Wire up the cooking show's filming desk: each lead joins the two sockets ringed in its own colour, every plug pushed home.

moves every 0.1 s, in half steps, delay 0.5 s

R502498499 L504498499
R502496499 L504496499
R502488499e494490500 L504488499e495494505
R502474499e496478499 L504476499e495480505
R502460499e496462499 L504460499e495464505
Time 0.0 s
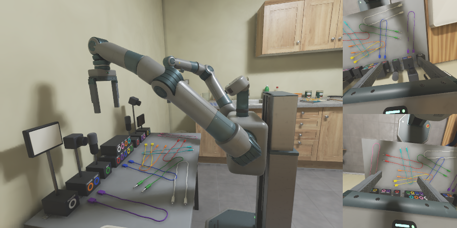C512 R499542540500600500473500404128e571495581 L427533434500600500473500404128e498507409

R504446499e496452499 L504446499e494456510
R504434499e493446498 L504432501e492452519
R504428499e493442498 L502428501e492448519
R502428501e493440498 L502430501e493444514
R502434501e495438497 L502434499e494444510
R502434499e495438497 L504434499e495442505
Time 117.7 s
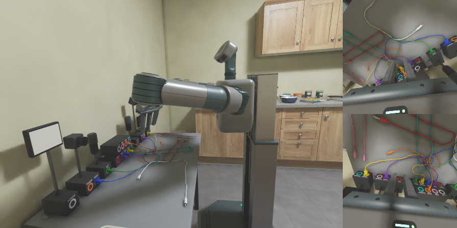C512 R467585558471596504481499402023e522515635 L457578490481596519430500429028e478511396

R617480636500498498500e702536571 L554548672502538500500
R617480634 L552552668502536500500
R616480632 L545570656502534500500
R612482626 L535588639502530500500
R596484607 L522596605502522502500
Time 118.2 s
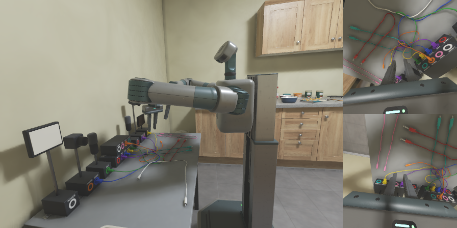C512 R487582582472596504482499402023e548517653 L464585522486596523415500448028e470514421

R575486585 L510590568502514502500
R548490552 L503562534
L498534512
hold
hold
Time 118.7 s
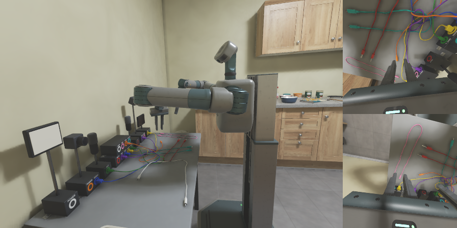C512 R511578611472596504483499401023e595528664 L473600556493596526404501471028e468526457

L502500498
hold
hold
hold
L500498496
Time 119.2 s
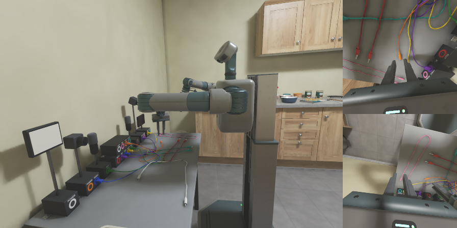C512 R518577620472596504483499401023e605531664 L474610563493596527403500475028e469531461

R500496494 L500498492
hold
hold
hold
hold
hold
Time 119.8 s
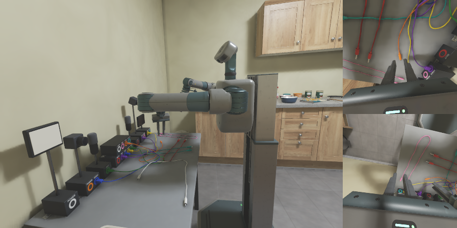C512 R518577620473596504483499401023e605531664 L474610563493596527403500475028e469531461

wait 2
L500526504
L500554510
L497576516
L495576520
L497566518
L498554514
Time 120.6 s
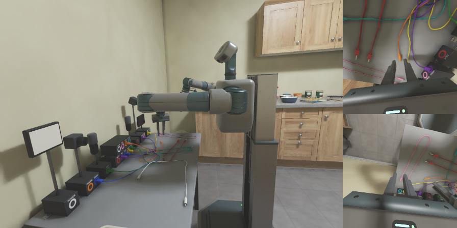C512 R518576619473596504483499401023e604531664 L474610562493596527403500475028e469532461

L500538508
L500526506502500500500
L500516502
hold
hold
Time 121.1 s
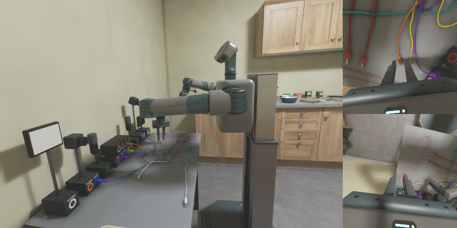C512 R518577620473596504483499401023e604531664 L473624566493596526403500475028e470541465

L502498498
hold
hold
hold
L502498498500500500472
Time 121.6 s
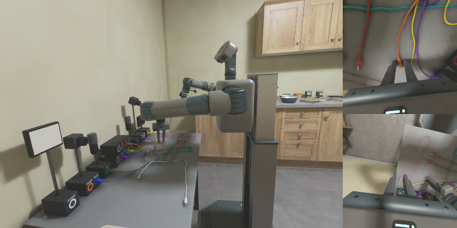C512 R518577619473596504483499401023e604531664 L473628567493596527403500475028e470544466

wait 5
L500492498
L500462498
L500424498500496500500
L500378496500492500500
L500348492500486500500
L495336474500480500500
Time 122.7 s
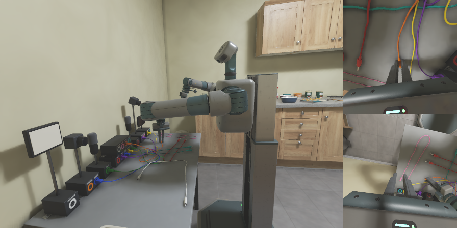C512 R518577619473596504483499401023e604531664 L473628567493596527403500475010e470543466

L486342447500476500500
L469378407500474500500
L456420370500472500500e488442384
L445462344500470498500e489468360
L442486334500470498500
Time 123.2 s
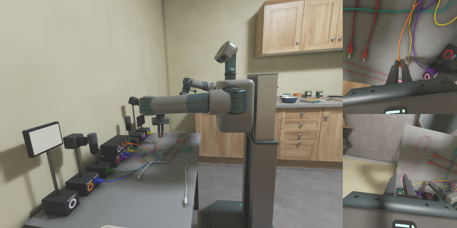C512 R518577619473596504483499401023e604531664 L472610567492596527404500471010e469530464

L442502328498468498500
L442506328498468500500
L442508328498468500500
L440508328498468500500
L440508326500466500500e535504351
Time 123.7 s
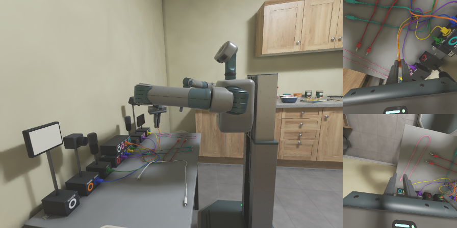C512 R518576619473596504483499401023e604531664 L465591547487596525411500454010e467519441

L440508326500466500500
L440508326500466500500
L442508328498466500500
L440508328498466500500
L440508328498466500500e560512388
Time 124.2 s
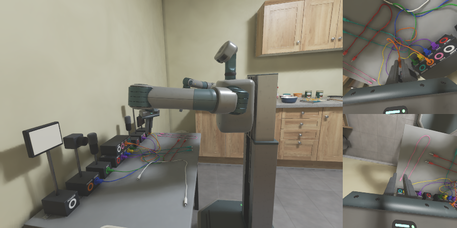C512 R518576619473596504483499401023e605531664 L453592514482596522423501436010e471520411

L440508328500468500500e566512390
L440508326500468500500e568510398
L442508326500468502500e567512408
L440508326498468502500
L440508328498470502500
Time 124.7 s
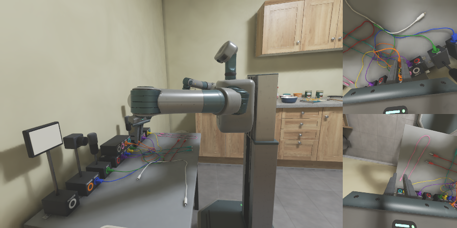C512 R518576619473596504483499401023e605531664 L441594481478596517440501420010e481522385

L440512330498470500500
L438532338498472500500
L433556354498474500500e527528471
L434594394498478502500e502534496
L438620438498482502500
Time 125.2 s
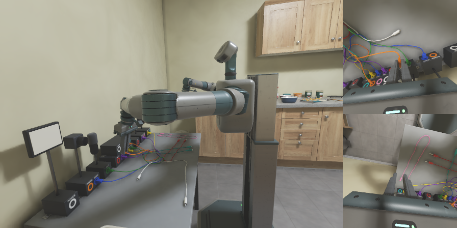C512 R518576619473596504483499401023e605531664 L429596447475596513458501409010e495525367

L443618476498488502500
L450596498
L466560505
L482530505
hold
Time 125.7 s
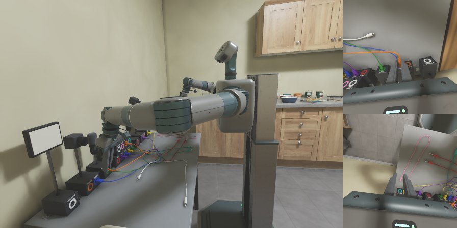C512 R518576619473596504483500401023e605531664 L417606420474596508475501403010e499530361

hold
hold
hold
hold
hold
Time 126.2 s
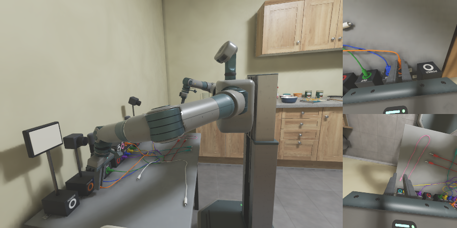C512 R518576619473596504483499401023e605531664 L409621418473596506479500402010e495536366

hold
L502498502
hold
hold
L502498500
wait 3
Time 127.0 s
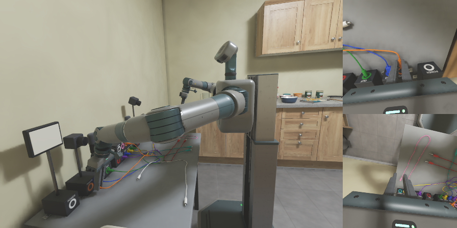C512 R518576619473596504483499401023e605531664 L409622419473596506478500402010e494536366

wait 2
L494496498
L486496500502498502500
L478496501
L474498503
L464498507500500502500
L456498508
L460498509
hold
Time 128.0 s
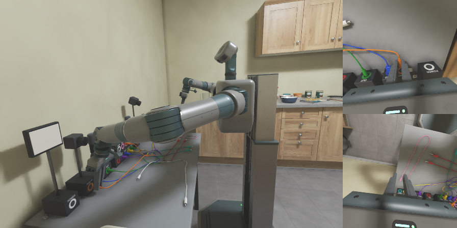C512 R518576619473596504483500401023e605531664 L407621419473596506479500402010e494536367

L482498501
L492498500
L498498498
L504498498
L504498498
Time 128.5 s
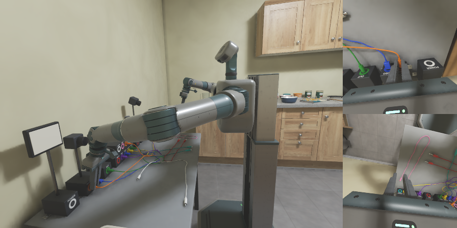C512 R519576619472596504483499401023e604531664 L403621420475597506479501402010e490537372

hold
hold
hold
hold
hold
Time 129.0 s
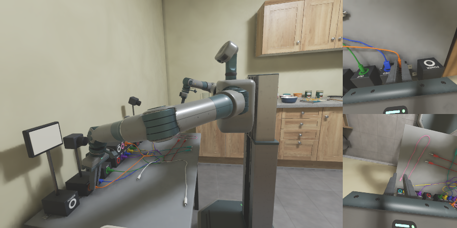C512 R518577619473596504483499401023e604531664 L403621420473596506479500402010e491536370

hold
hold
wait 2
L504496498
hold
hold
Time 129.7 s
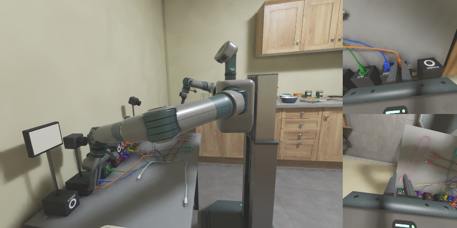C512 R518576619473596504483500401023e605531664 L403621420472596506479500402010e492537370

R475498483500508500507 L504496498500500500513
R443498466500522500500 L506490498
R406498445500542500500e342442499 L512464496
R380500430500560500500 L522432493
R369500421500576500500 L540394489
R371500417500584500500 L567368484
R389506404500590502500e278442424 L597366479500498500500
R412516393500592502500 L623378472e581456429
R456530380502592502500 L647404469500496498500e595466423
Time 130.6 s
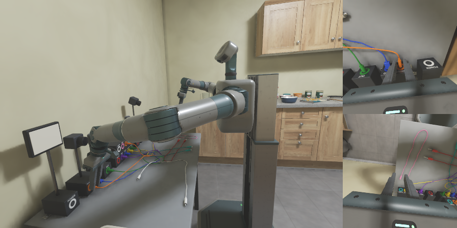C512 R512576616473596506474499403030e594528664 L404620419472596506479500402023e492536369

R500542376500592502500 L661424466
R540552375500592502500 L671442466500498496500
R566556380500592502500 L675448464500498496500
R578562387500592502500 L677450466498498496500
R584570393500590500500e403526419 L675450466
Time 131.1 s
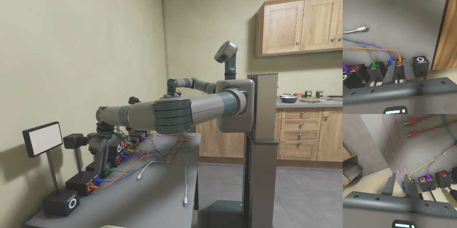C512 R486578597483596521424500435030e544513650 L419596416471595506480500402023e506526355

R579588409498586500500e420542431 L673452466498496496500
R570604430498578500500 L667454468
R555606462498558500500 L645462473
R536592487498536500500 L617470480
R520562501 L574480489
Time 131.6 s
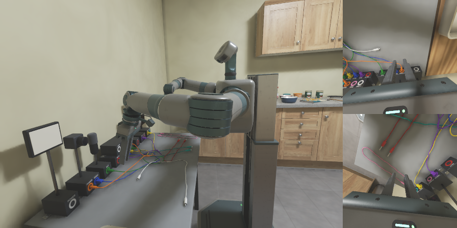C512 R494589573497596528400500491030e520515633 L451584409471596505482500402023e530526341

hold
R504512502
L508498498
hold
hold
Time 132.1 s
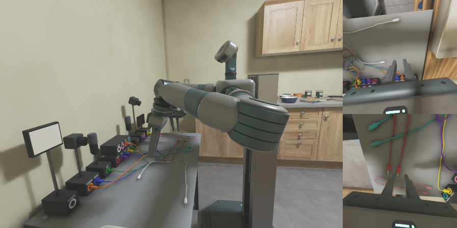C512 R506607563509596526406500533030e513526627 L479577403472596504483500401023e549531334

hold
hold
R502500504 L502498504
R502500506 L502498506
hold
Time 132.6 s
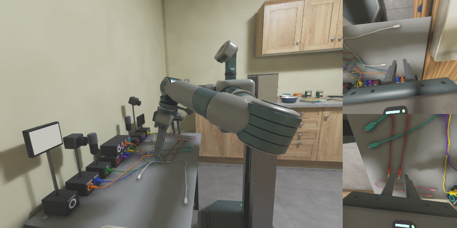C512 R506610563509596526406500534030e513527628 L482576403473596504483500401023e551531334

hold
hold
hold
hold
hold
